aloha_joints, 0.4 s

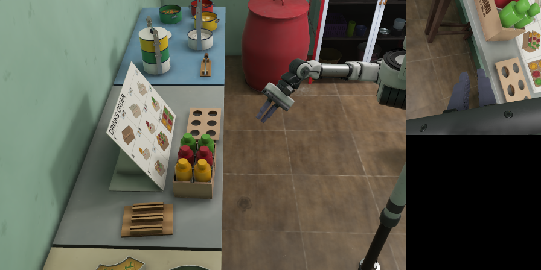R joints 79 67 -93 132 -94 57 -79, 644 94 113, 27 70 -66, 70 33 64, 14. Torso joints 634. Base. Camera 97 1175 1065, 46 -60 -65, -81 -58 -3
[1.381, 1.170, -1.627, 2.306, -1.638, 0.988, -1.371, 0.13, 0.634, 0.000, 0.000, 0.000]

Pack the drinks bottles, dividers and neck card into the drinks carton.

[1.416, 1.005, -1.724, 2.166, -1.724, 0.756, -1.734, 0.13, 0.634, 0.000, 0.000, 0.000]
